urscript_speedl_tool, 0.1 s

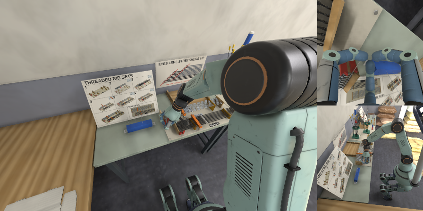R 37 542 367, -38 91 -13, -87 -41 -29, 9, tips 0 -13 133, 11 6 133, -11 6 133. Base. Head -18 45. Camera 586, 0 71 71, 100 0 0

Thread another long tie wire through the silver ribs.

speedl(in_tool([-0.019, 0.000, -0.006, 0.00, 0.00, 0.00]), a=5)
rq_move(238)
set_thumb([0.000, 0.000, 0.000])
set_index([0.000, 0.000, 0.000])
set_middle([0.000, 0.000, 0.000])
set_base([0.000, 0.000, 0.00])
set_head([0.00, 0.00])
